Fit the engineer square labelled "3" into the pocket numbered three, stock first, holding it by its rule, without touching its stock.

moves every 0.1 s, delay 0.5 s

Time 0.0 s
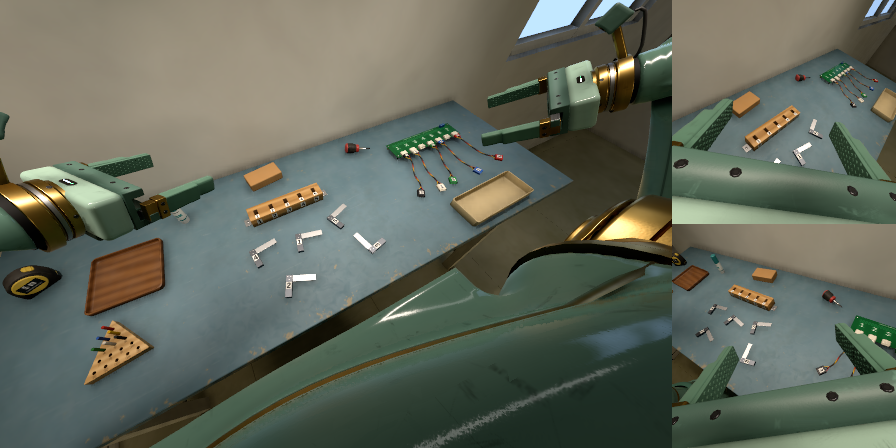C557 R571559344425557534539496592110e619578273 L445558310537541584592500460110e372532214

hold
R500497499e503495497 L500497499
R501491499e507484493 L500490499e501492498
R501483499e509474492 L501482499e502485497
R501476499501500500500e510469493 L501477499e503479497
R501473499e510468495 L500473499e503476497
R500476500e507472497 L500476499e503478497
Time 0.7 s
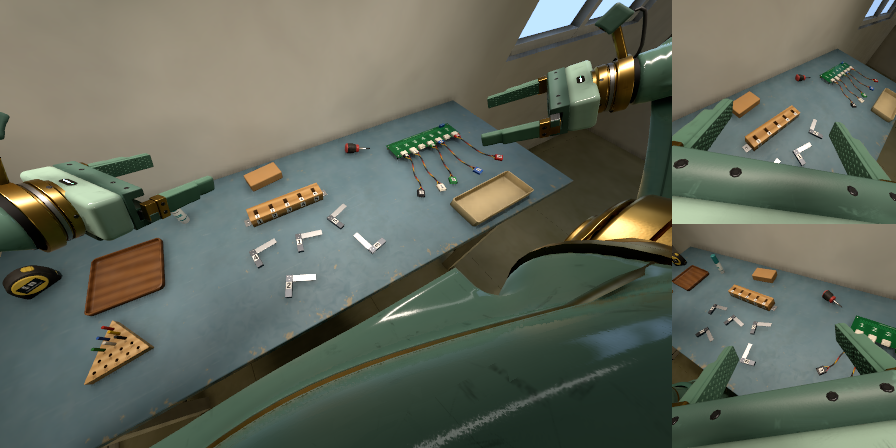C557 R571559344425557534539496592110e620578272 L445558310537541584592500460110e372532213

R500479500e505474497 L500479500e503479497
R500480500e504475497 L500481500e503480498
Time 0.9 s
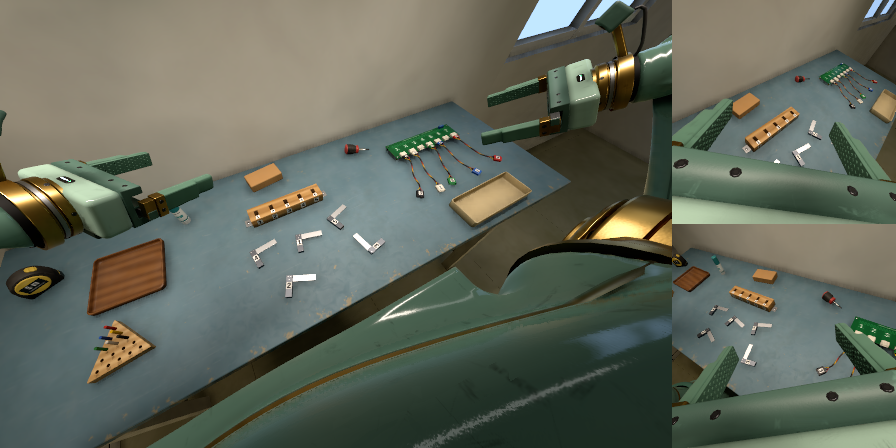C557 R571559344425557534539496592110e621578272 L444557311537541584592500460110e372533214

R500479500e504475497 L500480500e502479498
R500480500e504475497 L499480500e502479498
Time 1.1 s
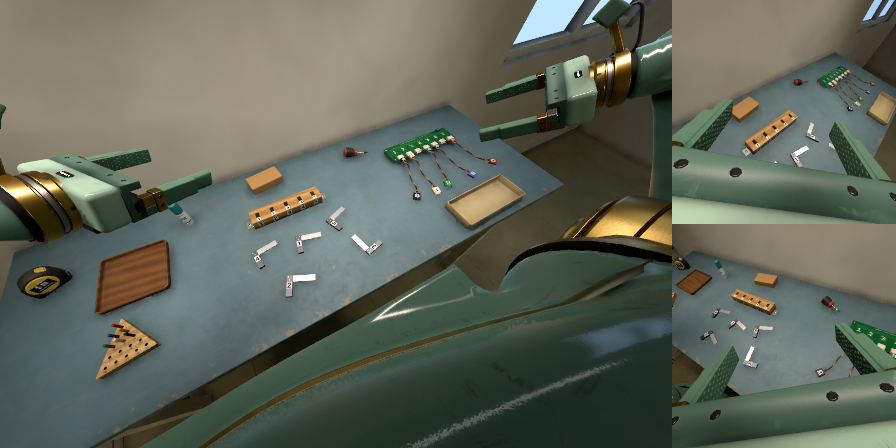C557 R570558346425556535539495592110e622575273 L444556312537541584592500460110e372533215

R500482500e504476496 L499482500e502481498
R500487500e503479495 L500488500e502485499
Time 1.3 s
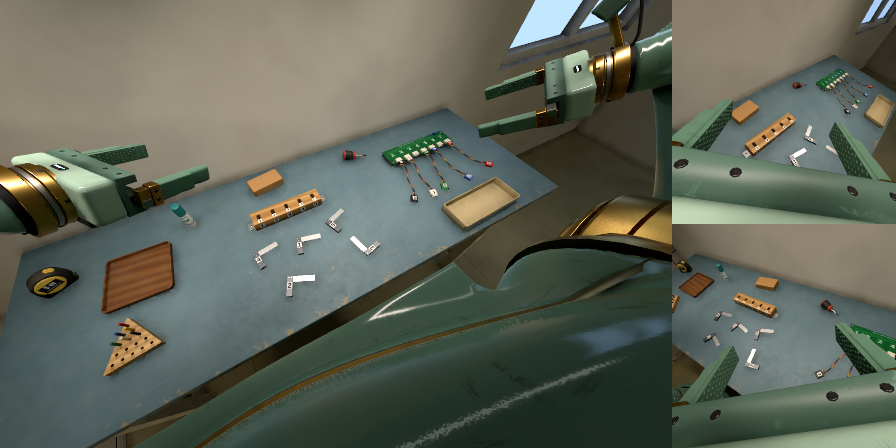C557 R569557347425556535539496592110e623571273 L443556314537541584592500460110e372531215

Re502487496 L500495500
hold
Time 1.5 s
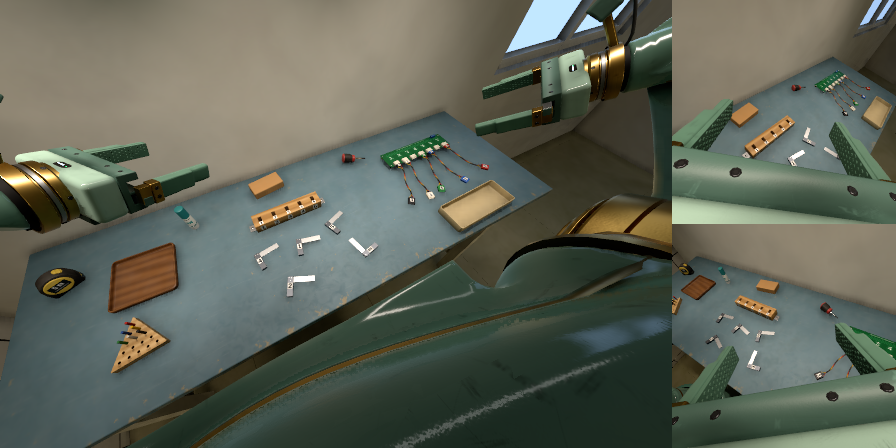C557 R569557348425556535539496592110e623572274 L442556315537541584591500460110e372533216

hold
hold
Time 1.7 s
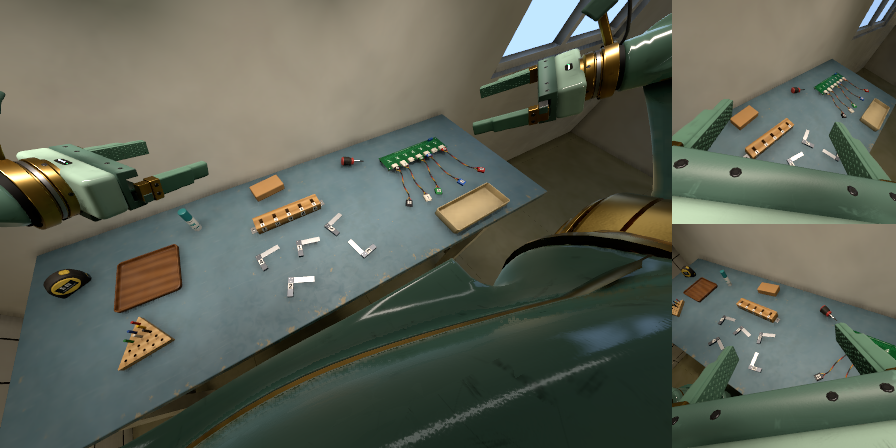C557 R568557350425556535539496592110e624571274 L442556316537541584592500460110e372533217

hold
R495507497499501500460
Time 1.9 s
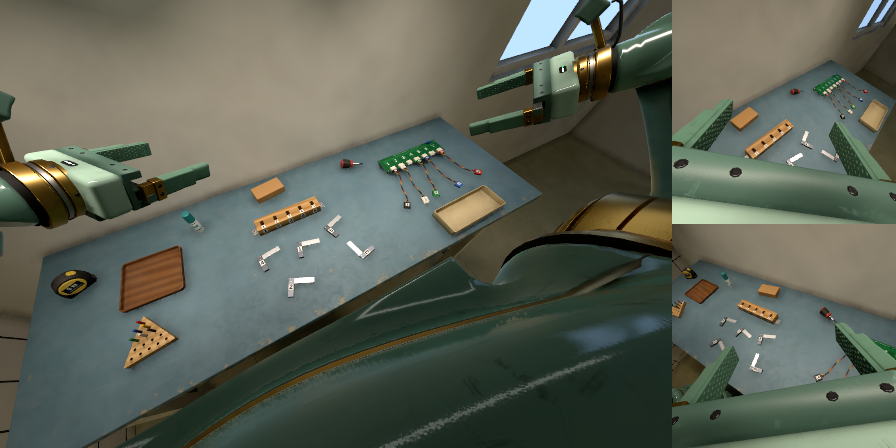C557 R567559351425556535539496592110e624570274 L441558317537541584591500460110e372533217

R489516494499503500460
R484525491500504499460
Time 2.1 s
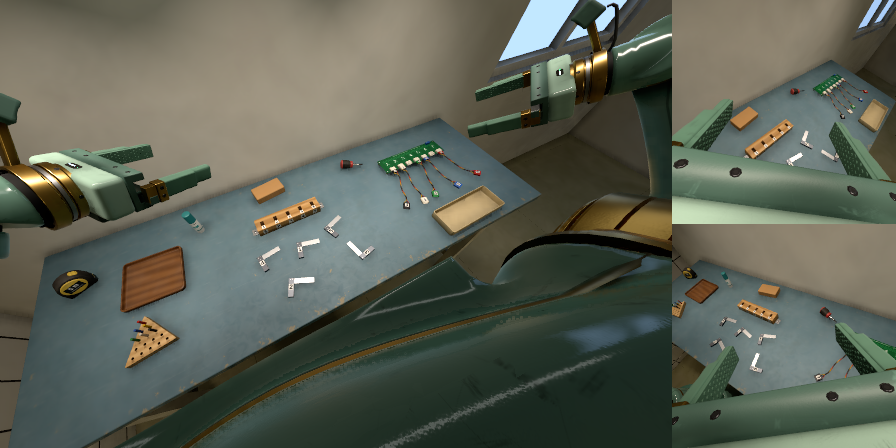C557 R567559351425556535539496592110e624569273 L441558317537541583592500460110e372533217

R480532489500504499470
R477536488499505500500
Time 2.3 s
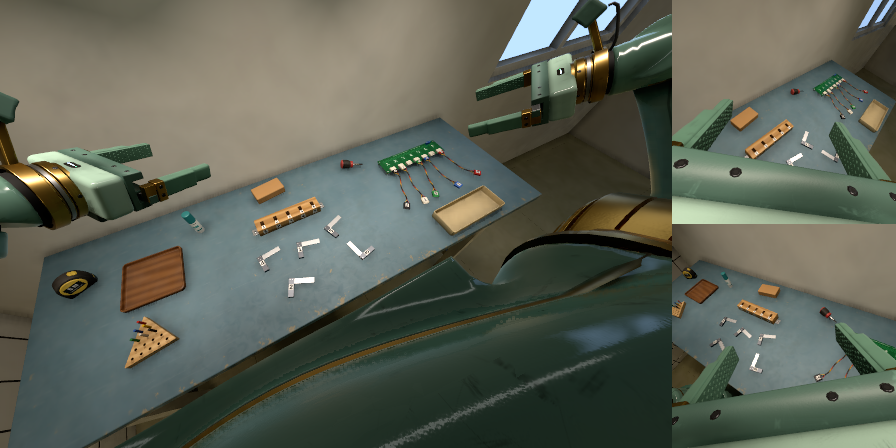C557 R567559351425556535539496592110e624569273 L441558317537541584592500460110e372533217

R476540487499505500500
R476541486499505499500
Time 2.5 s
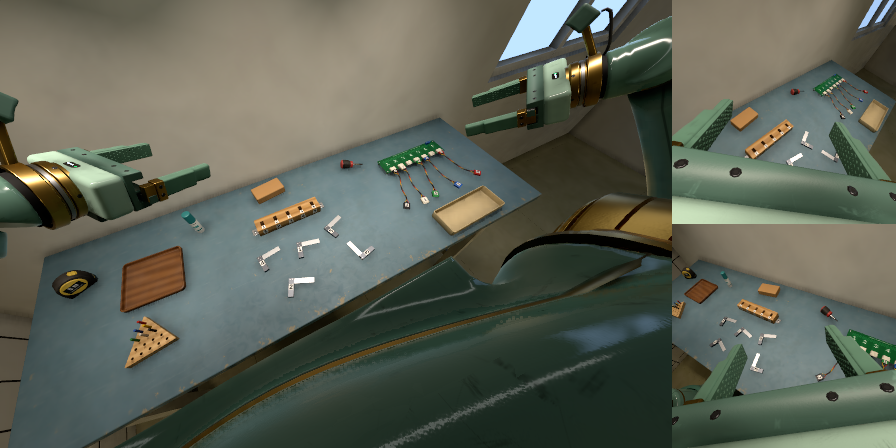C557 R566562350425557535540497591074e624570273 L441558317537541584592500460110e372533217

R476541486499506499500
R476541487499506499500e482520477
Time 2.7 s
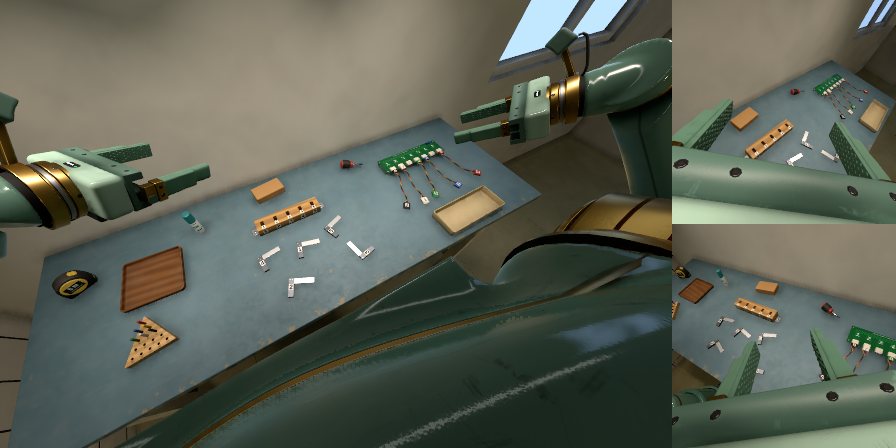C557 R562568348427557538543496590043e622574269 L441558317537541584592500460110e372533217

R477541487499506499500
R477541487499506500500
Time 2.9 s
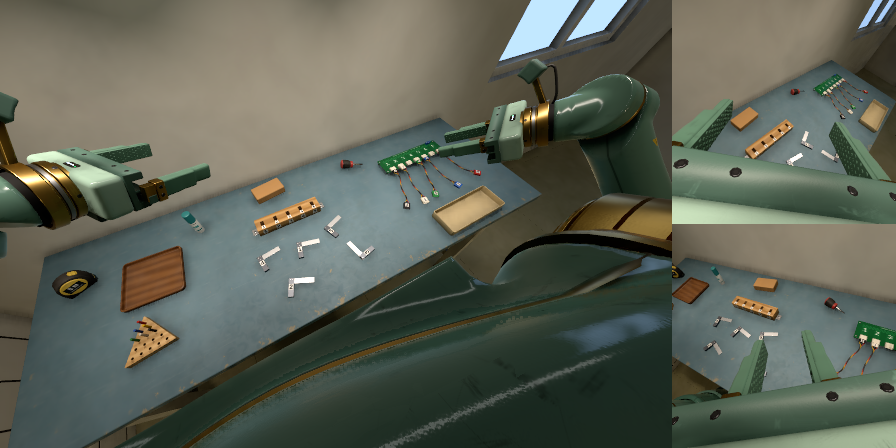C557 R557577345429557540547497588040e620578265 L441558317537541584592500460110e372533217

R477542486499506500500
R477542486498506499500
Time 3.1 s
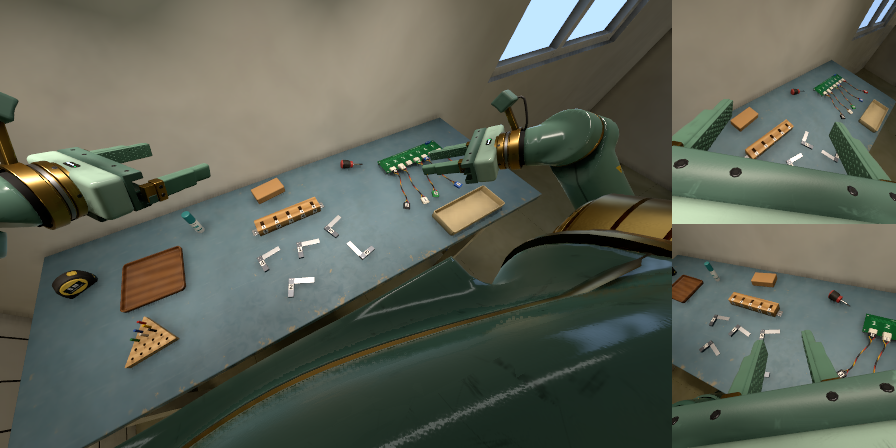C557 R550588341431558543552497586040e615585257 L441558317537541584592500460110e372533217

R478542487498506499500
R478542488499505499500e467515476
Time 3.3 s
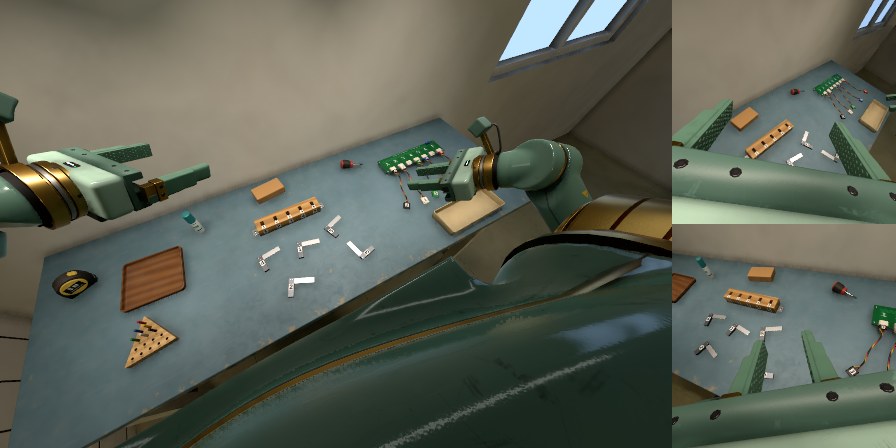C557 R545598339434559546556497583040e611589252 L441558317537541584592500460110e372533217

R478542488499505499500
R478543487499506500500
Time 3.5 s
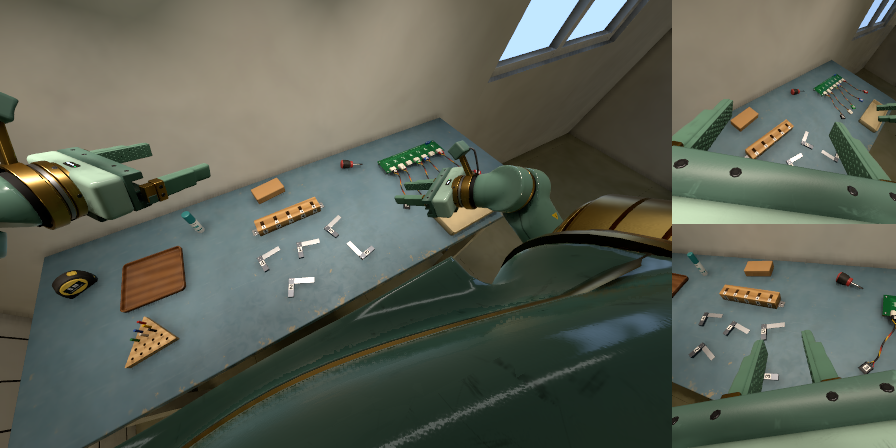C557 R541605337435559548559498581040e608591249 L441558317537541584592500460110e372533217

R479542487499506500500
R482538489498506499500
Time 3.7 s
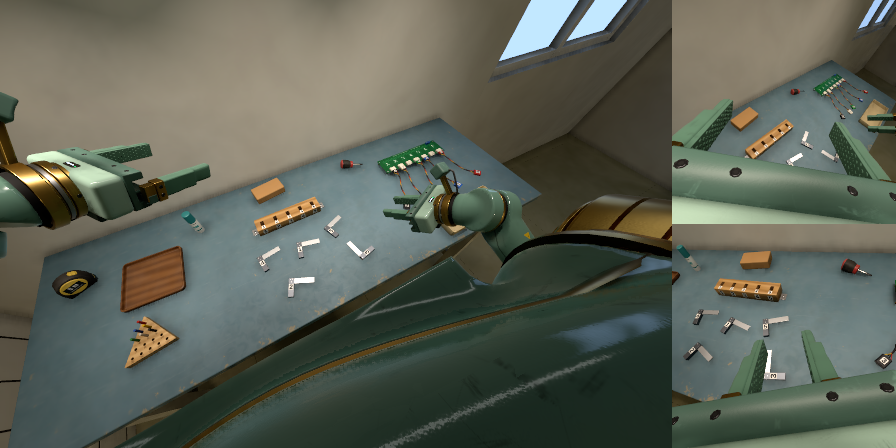C557 R536614334438560551562499578040e603595244 L441558317537541584592500460110e372533217

R485533491499505499500
R488525493499504500500
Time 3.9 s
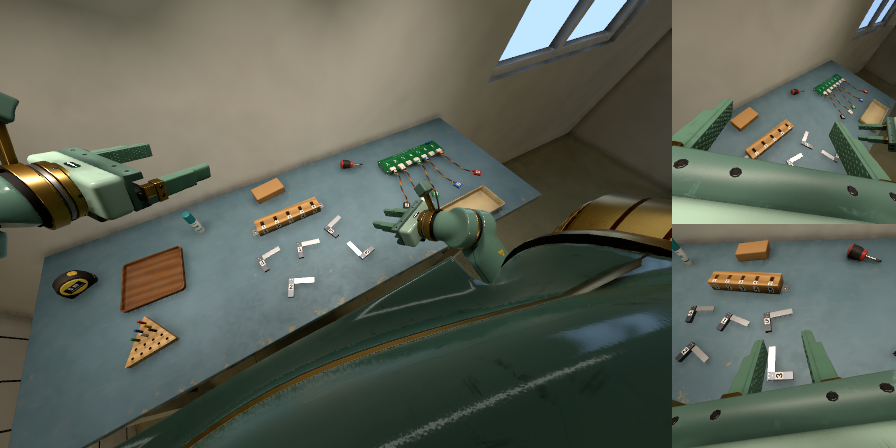C557 R531624332440560553566499576040e595598238 L441558317537541584592500460110e372533217

R492517494
R497509497
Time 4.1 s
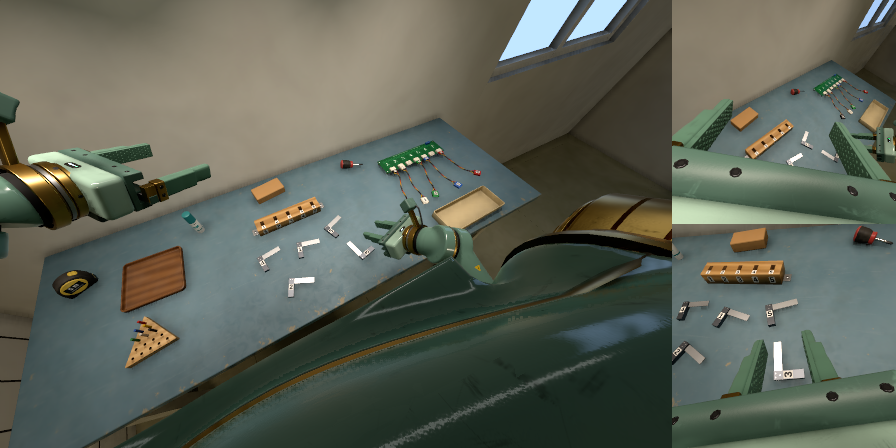C557 R526634329443560555569500572040e587601233 L441558317537541584592500460110e372533217

hold
hold
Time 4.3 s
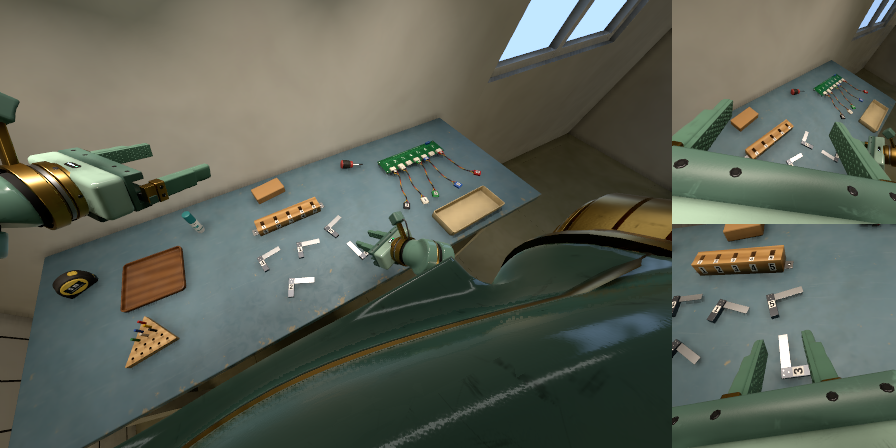C557 R522642327446562557572500569040e580602229 L441558317537541584592500460110e372533217

hold
hold
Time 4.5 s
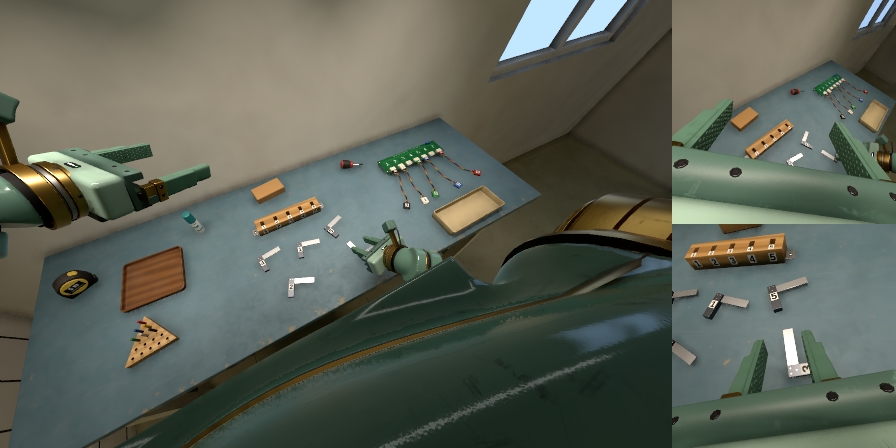C557 R519648325447562558574500567040e574603227 L441558317537541584592500460110e372533217

R499506504500501500500
R498514507
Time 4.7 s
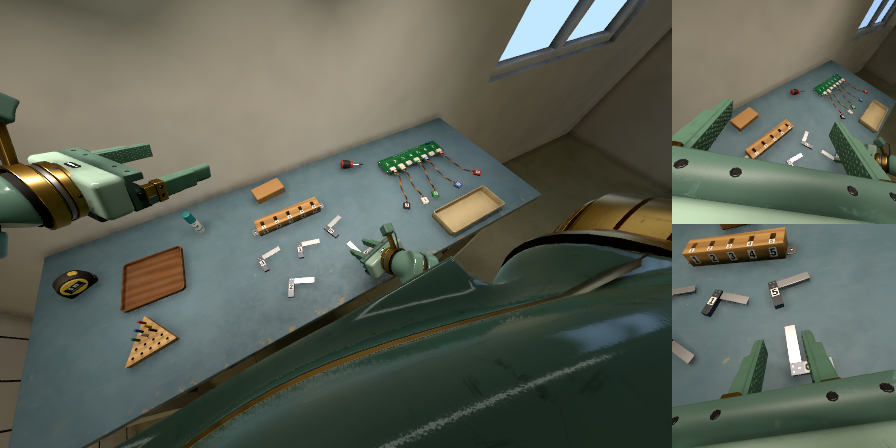C557 R519649325447562558574500567040e574603227 L441558317537541584592500460110e372533217

R498518507
R498520505
R499516502
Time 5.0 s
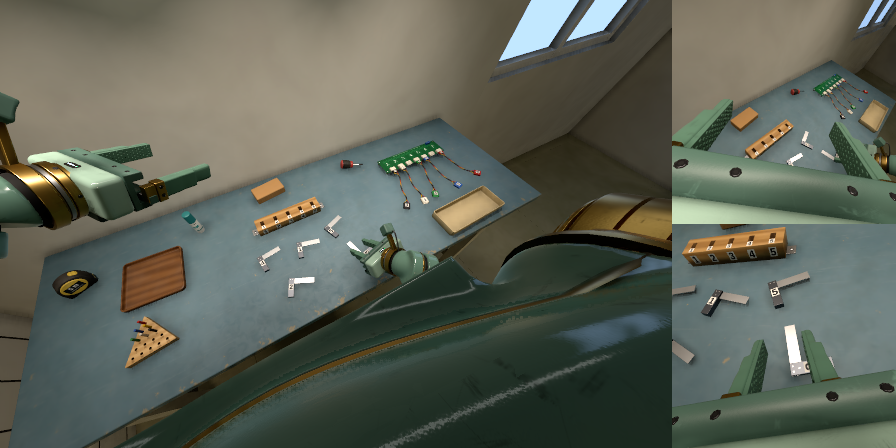C557 R519649325447562558574500567040e574603227 L441558317537541584592500460110e372533217

R500510501
R501505500
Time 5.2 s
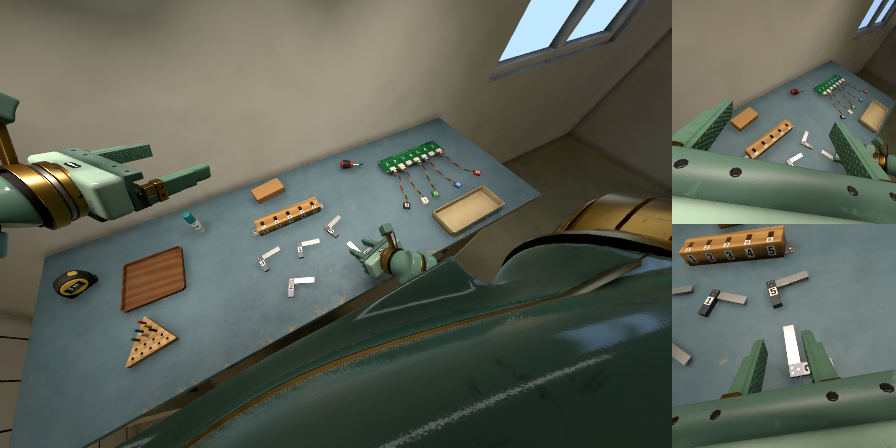C557 R519651326448562559575500566040e573603227 L441558317537541584592500460110e372533217

hold
hold
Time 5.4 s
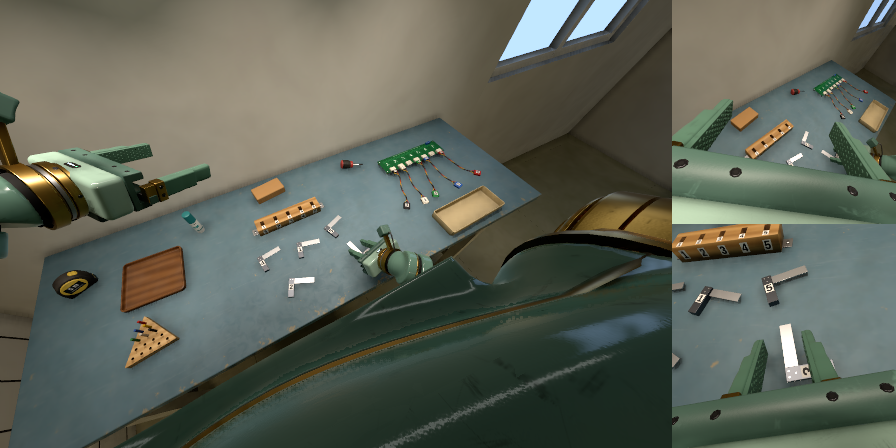C557 R518656328448562559575500566040e572605230 L441558317537541584592500460110e372533217

hold
R500500500501501500460
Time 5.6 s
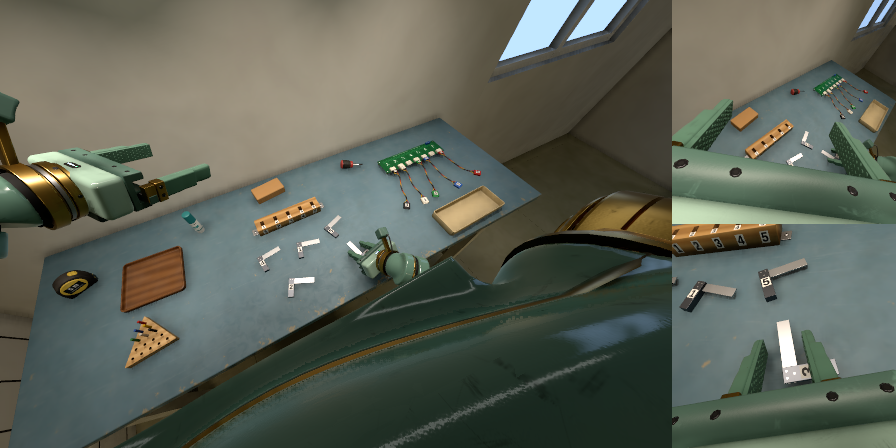C557 R518659328448562559575500566040e572605231 L441558317537541584592500460110e372533217

hold
R500500499500500500500
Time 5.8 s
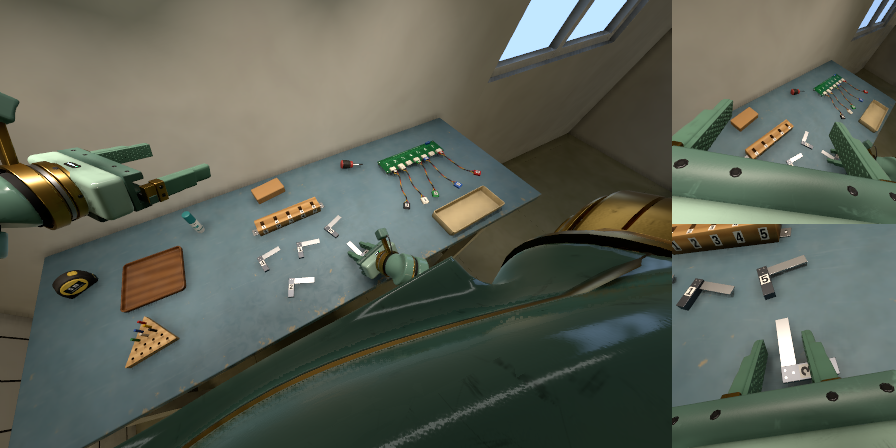C557 R518659328448562559575500566040e572605232 L441558317537541584592500460110e372533217

hold
hold
hold
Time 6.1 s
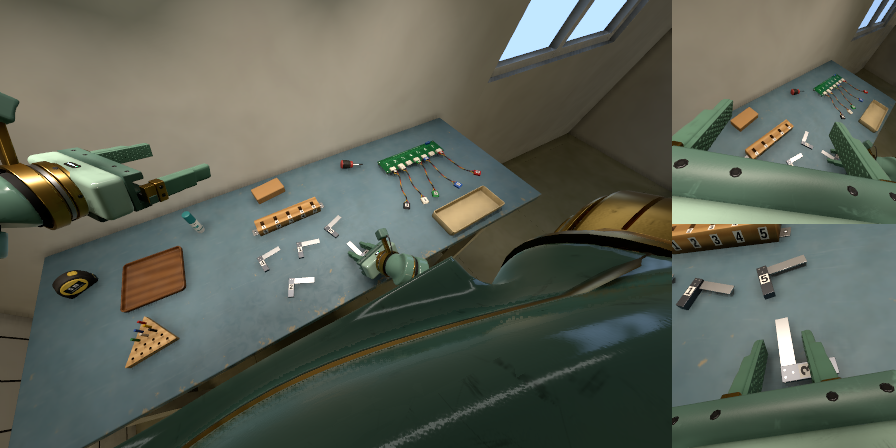C557 R519659328448562559575500566040e572605231 L441558317537541584592500460110e372533217

hold
hold
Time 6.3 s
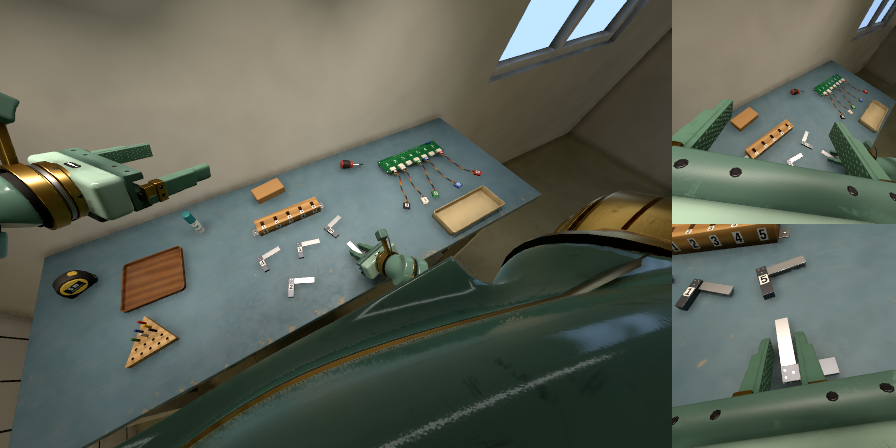C557 R519659329448561560575500566015e572605231 L441558317537541584592500460110e372533217

R500492500500499500500 L504508500501502502460
R499484501499497501500 L508518501502504505460
R498482501499493503500 L512526502503506508460
R497483501498489505500 L516532503504508510500
R496483502497487507500 L518536503505509510500
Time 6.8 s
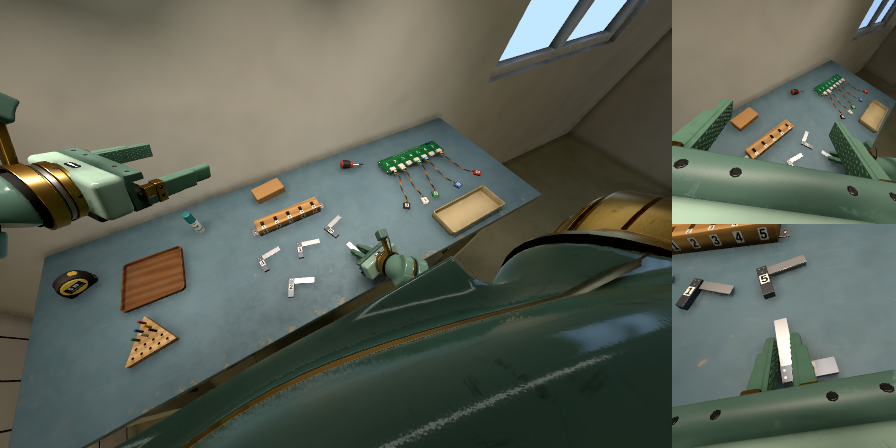C557 R518659328448561559575500566015e572605231 L441558317537541584592500460110e372533217

R494482502497485507500 L518537503506509511460
R492481502496485507500 L518536503506510512463
